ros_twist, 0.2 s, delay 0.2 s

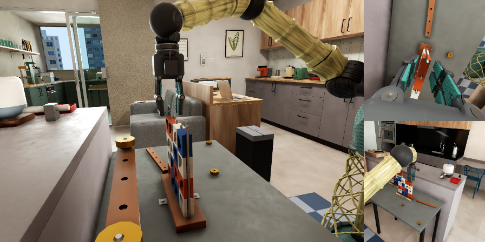R 848 -392 245, 1 1 -100, -94 35 -1, 38. Base. Camera 1145 106 350, -55 -80 -24, -82 57 -3

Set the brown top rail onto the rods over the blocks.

twist: {linear: {x: -0.056, y: -0.170, z: -0.067}, angular: {x: -0.10, y: 0.03, z: 0.16}}
gripper: {position: 0.038}
cmd_vel: {linear: {x: 0.000, y: 0.000}, angular: {z: 0.00}}
